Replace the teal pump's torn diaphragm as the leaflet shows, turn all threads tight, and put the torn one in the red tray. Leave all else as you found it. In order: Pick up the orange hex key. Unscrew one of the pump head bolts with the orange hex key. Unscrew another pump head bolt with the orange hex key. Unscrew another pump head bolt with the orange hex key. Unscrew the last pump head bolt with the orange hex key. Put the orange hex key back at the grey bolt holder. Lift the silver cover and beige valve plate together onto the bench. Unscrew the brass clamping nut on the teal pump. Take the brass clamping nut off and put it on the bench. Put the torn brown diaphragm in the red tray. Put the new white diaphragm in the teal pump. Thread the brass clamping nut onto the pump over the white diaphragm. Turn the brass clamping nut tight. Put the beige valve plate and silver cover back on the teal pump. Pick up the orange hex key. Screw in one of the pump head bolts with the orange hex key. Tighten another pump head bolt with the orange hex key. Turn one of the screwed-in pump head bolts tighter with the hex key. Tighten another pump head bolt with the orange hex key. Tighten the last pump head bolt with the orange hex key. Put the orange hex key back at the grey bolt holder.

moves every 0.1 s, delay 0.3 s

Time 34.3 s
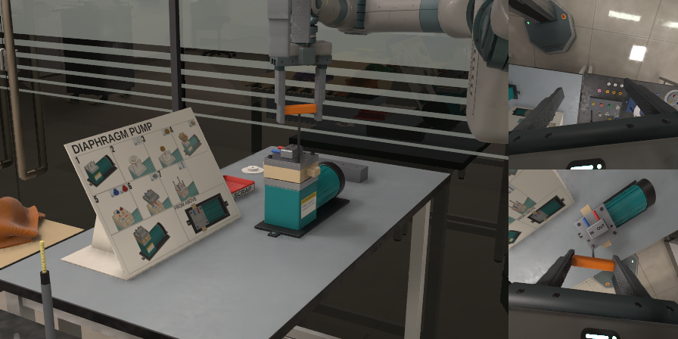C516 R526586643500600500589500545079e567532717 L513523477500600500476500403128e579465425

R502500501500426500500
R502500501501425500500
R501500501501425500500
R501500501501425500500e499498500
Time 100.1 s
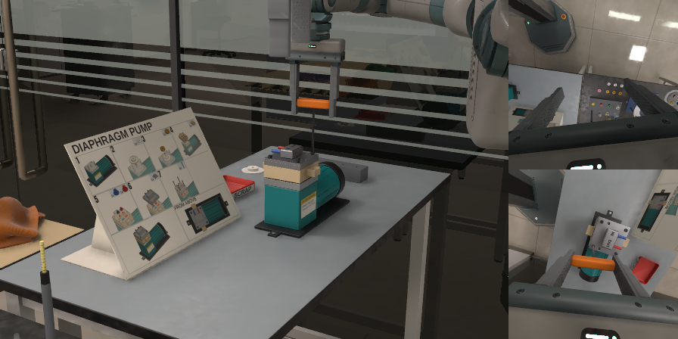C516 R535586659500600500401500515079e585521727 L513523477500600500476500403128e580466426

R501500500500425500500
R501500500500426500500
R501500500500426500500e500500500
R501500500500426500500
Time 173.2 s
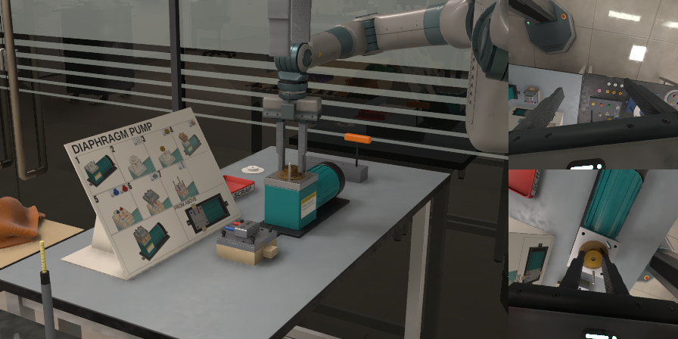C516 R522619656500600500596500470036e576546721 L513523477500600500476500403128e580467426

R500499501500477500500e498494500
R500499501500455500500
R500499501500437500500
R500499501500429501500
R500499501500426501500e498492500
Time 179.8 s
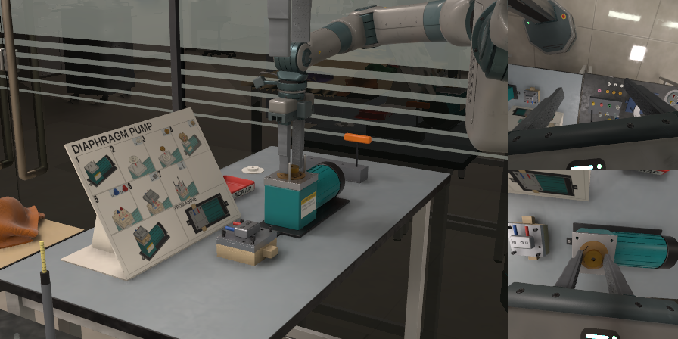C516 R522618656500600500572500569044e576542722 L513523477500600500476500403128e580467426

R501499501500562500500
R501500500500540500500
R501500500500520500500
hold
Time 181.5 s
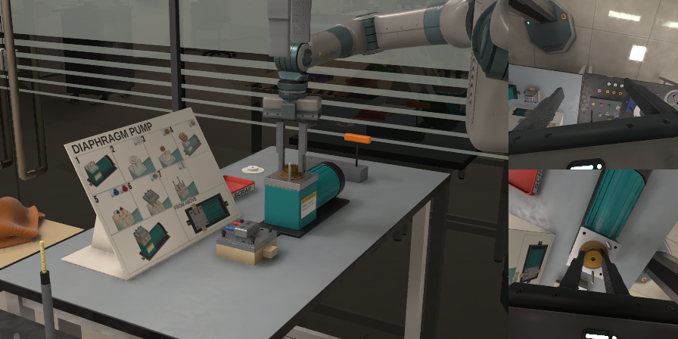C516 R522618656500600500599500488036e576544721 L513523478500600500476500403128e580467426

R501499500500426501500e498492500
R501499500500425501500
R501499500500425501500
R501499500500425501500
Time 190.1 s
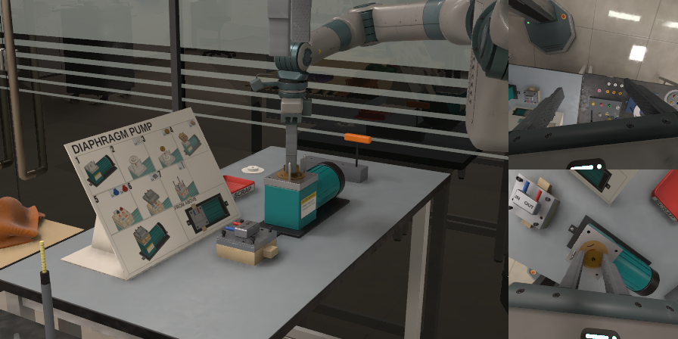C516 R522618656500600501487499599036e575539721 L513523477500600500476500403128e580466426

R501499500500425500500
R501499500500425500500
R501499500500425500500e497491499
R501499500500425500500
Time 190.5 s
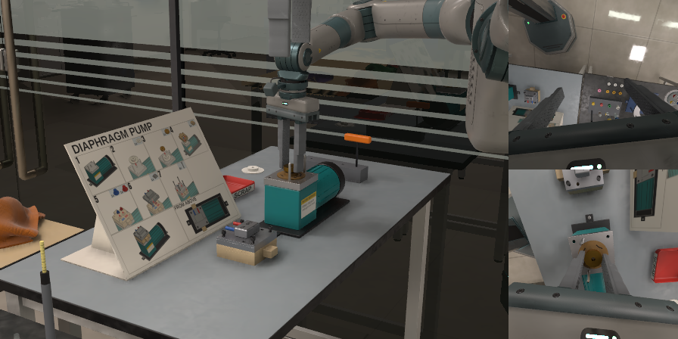C516 R522618656500600500419500558036e574536721 L513523478500600500476500403128e580467426

R501499500500425500500
R501499500500425500500
R501499500500425500500
R501499500500425500500e497493499
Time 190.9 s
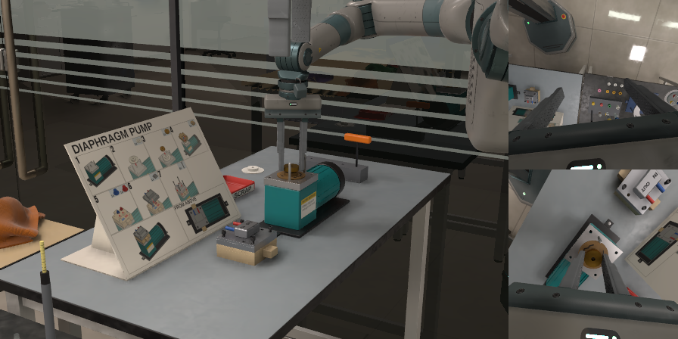C516 R522618656500600500402500480036e574534721 L513523478500600500476500403128e580467426

R501499500500425500500
R501499500500425500500
R501499500500425500500e497493498
R501498500500429500500
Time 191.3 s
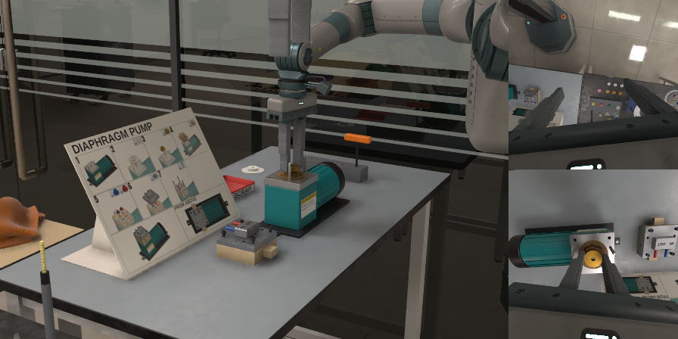C516 R522618656500600500449500414036e573532721 L513523478500600500476500403128e580467426

R501492500500448500500
R503484499500470501500
R513471492
R525464483
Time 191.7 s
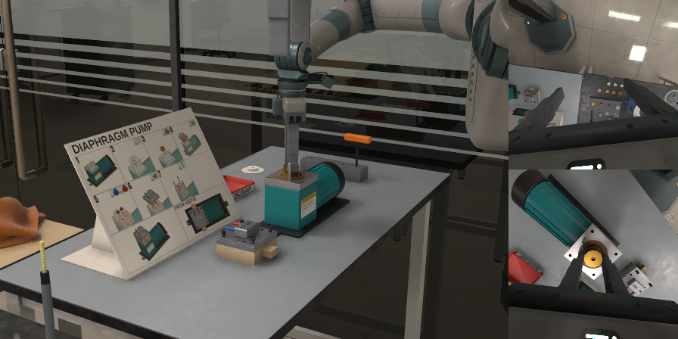C516 R522617656500600500523500403036e573530721 L513523477500600500476500403128e580466426

R538478474e498489500
R546501469
R547527469500500499500
R543543471
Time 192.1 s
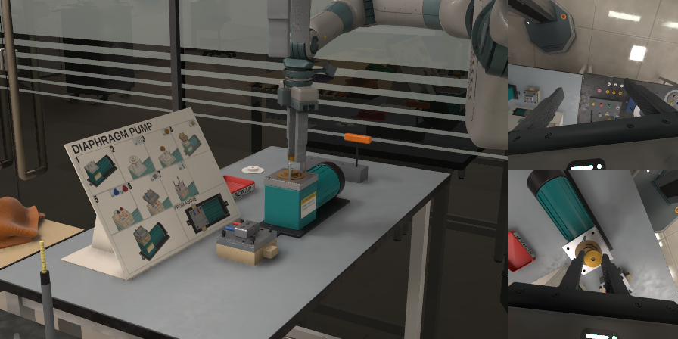C516 R528608652499600500533500406036e574526722 L513523477500600500476500403128e580466426

R539552474
R536557476e488542488
R534559478
R531561480
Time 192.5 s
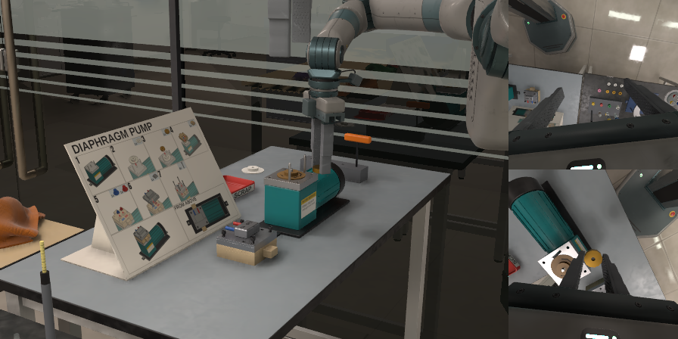C516 R542619642500600500533501406036e571533720 L513523477500600500476500403128e580466426

R524560484
R516557489
R509545495
R505530498
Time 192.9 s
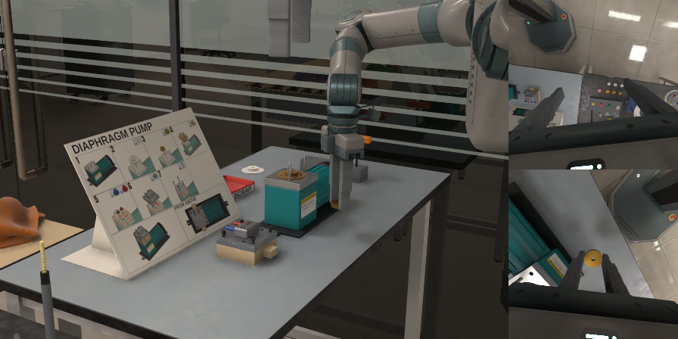C516 R551639636500600500533500406036e568548715 L513523477500600500476500403128e580466426

R502518500
R501511500
hold
hold
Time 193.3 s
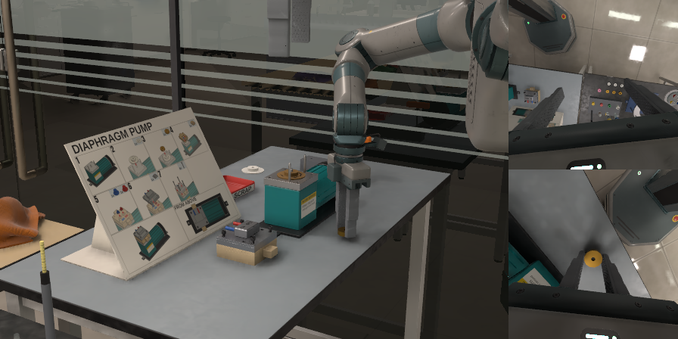C516 R553651634500600500533500406036e569557713 L513523477500600500476500403128e580466426

hold
R501500501500500500510
R501500501500500500507
hold
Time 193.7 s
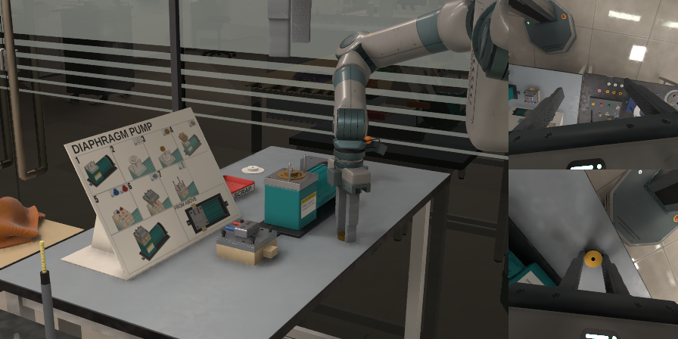C516 R553653634500600500533500406036e569558713 L513523477500600500476500403128e580466426

hold
R501498500
R501492500
R500482501500501500500
R495465504500508500500
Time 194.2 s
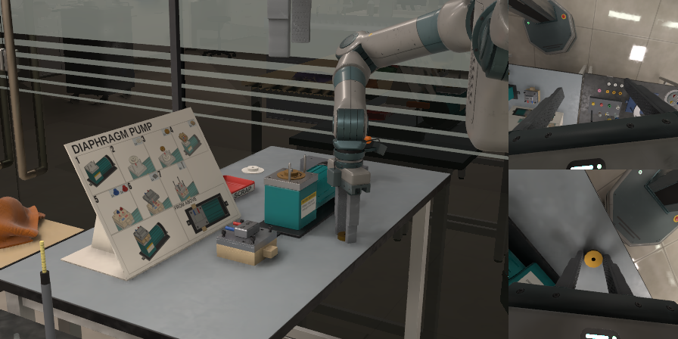C516 R553653634500600500533500406043e569558713 L513523477500600500476500403128e580466426

R489450509500516500500e500468509
R482440513500522500500e502459513
R477437517500525500500
R475437519500526500500
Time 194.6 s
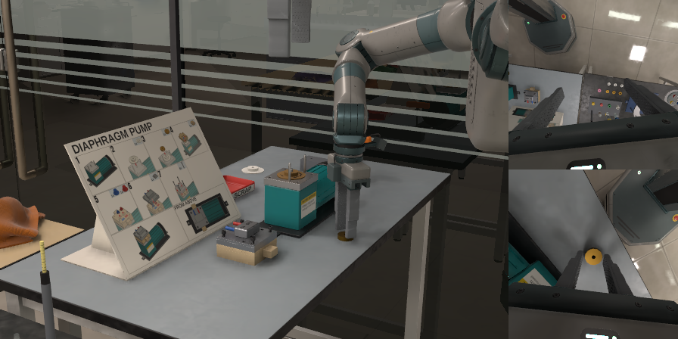C516 R552646635500600500529500404043e569553715 L513523477500600500476500403128e580466426

R473438520500526500500
R472439521500526500500
R469441523500526500500
R464448527500526500500
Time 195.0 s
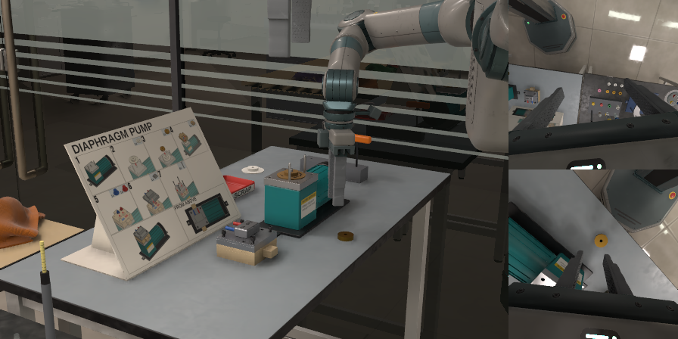C516 R545627640500600500502500400043e571539719 L513523477500600500476500403128e580467426

R459459530500527500500e506473505
R459483530500527499500
R462506527500525500500
R474522519500518500500
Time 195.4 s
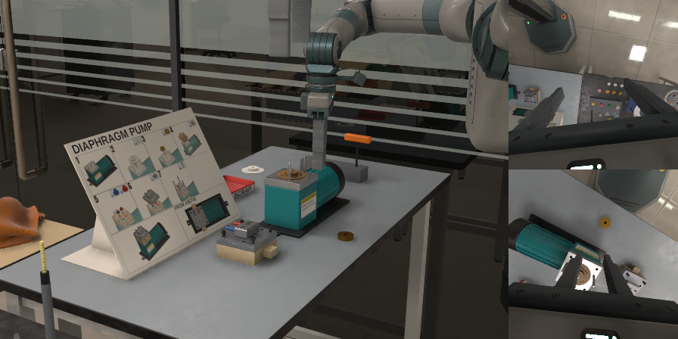C516 R534609647499600500474500404043e574529722 L513523477500600500476500403128e580467426

R486528511
R496528505
R500527502
R502524500
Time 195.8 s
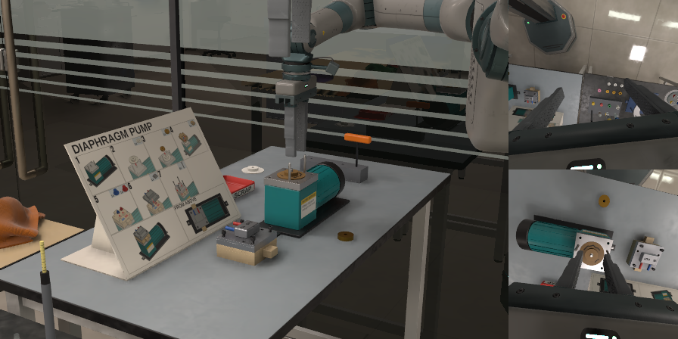C516 R523610655501600500450500413043e574530722 L513523477500600500476500403128e580467426

R501520500
R501512500
hold
hold
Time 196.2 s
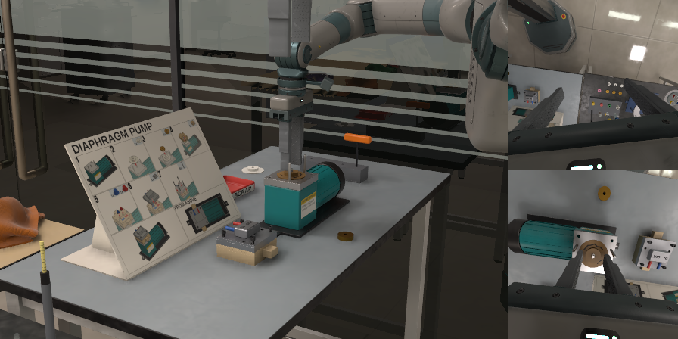C516 R522618656500600500449500414043e574535721 L513523477500600500476500403128e580467426

hold
R501500500500500500460
R501500500500500500460
R501500500500500500467
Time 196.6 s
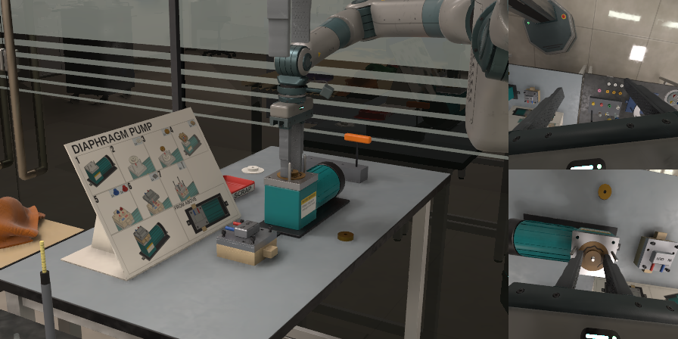C516 R522621656500600500449500414043e574536721 L513523477500600500476500403128e580467426

hold
R501498501
R501488501
R500476502500501500500
R493465511500508500500
R486463523500516500500
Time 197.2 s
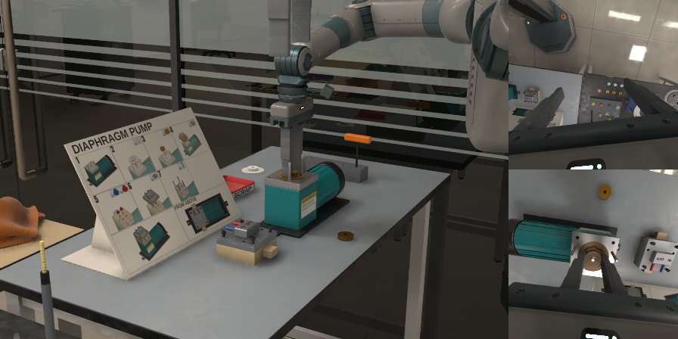C516 R522621656500600500449500414033e574535721 L513523477500600500476500403128e580467426

R476474537500522500500e509484506
R470489546500524500500
R466505552500525500500
R465516553500526500500
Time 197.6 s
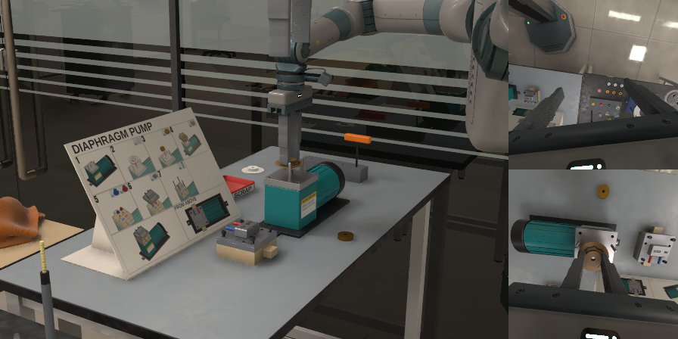C516 R519611660500600500441500420033e576530723 L513523477500600500476500403128e580467426

R466524552501526501500
R467528550501526501500
R468531549501525501500
R468533548501525501500
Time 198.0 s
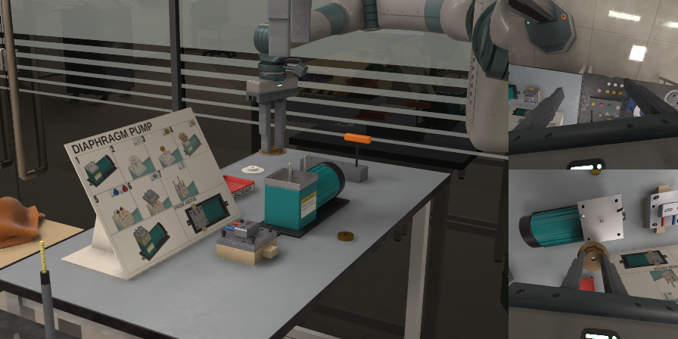C516 R508612675501600499421500439033e577531723 L513523478500600500476500403128e580467426

R468535548501525501500
R469536547501526501500
R469537547501526501500
R469537546501526501500
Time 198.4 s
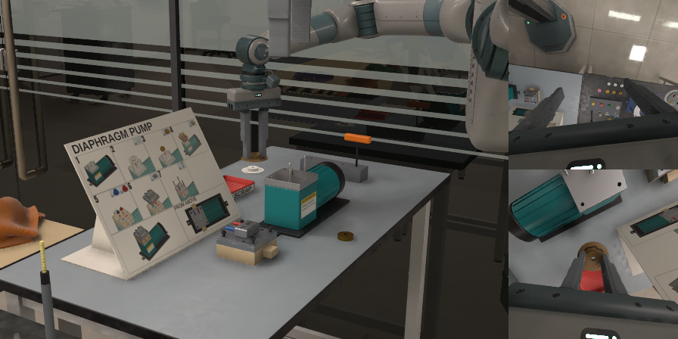C516 R498622691501600499407501464033e574536721 L513523478500600500476500403128e580467426

R469538546501525501500
R471536543501524501500
R480526531501517501500
R489515517502510501500
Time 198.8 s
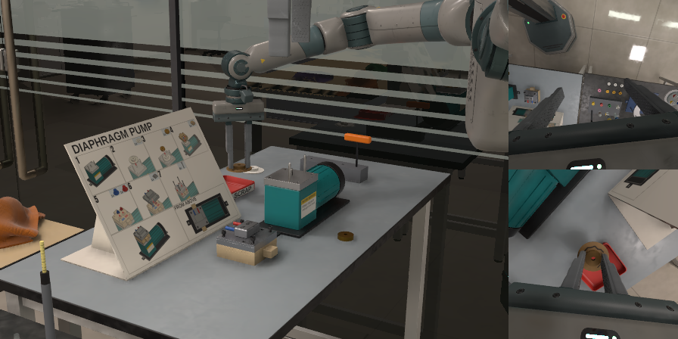C516 R487634706501600499400501491033e567544716 L513523478500600500476500403128e580467426

hold
R500501502501501501500
hold
hold
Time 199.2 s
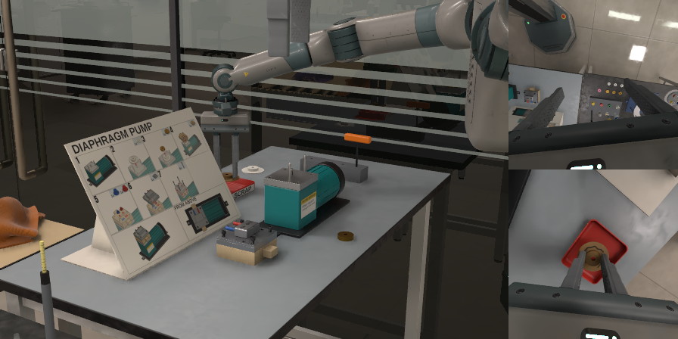C516 R481642715501600500400501510033e562548711 L512523478500600500476500403128e580467426

hold
R501499499
R501499499
R501503499
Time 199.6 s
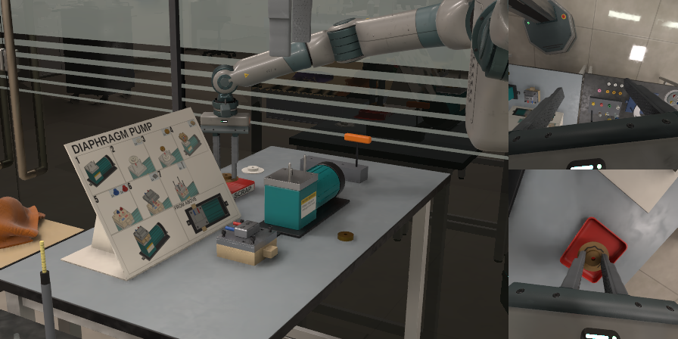C516 R481642716500600500401500510033e562548711 L513523478500600500476500403128e580467426

R501509500
R501518499
R501523500
R501522499
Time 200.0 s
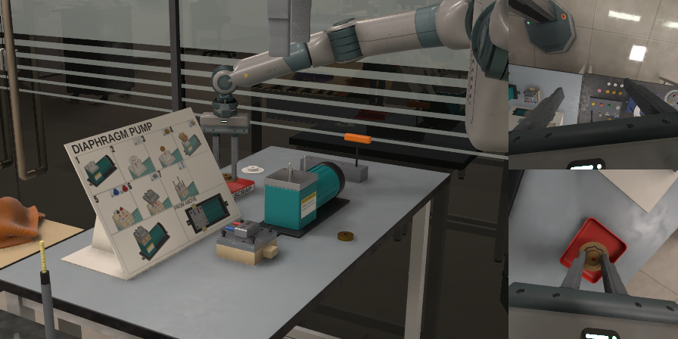C516 R481643716500600500401500510033e562549710 L513523478500600500476500403128e580467426

R501517500
R502510500
hold
hold
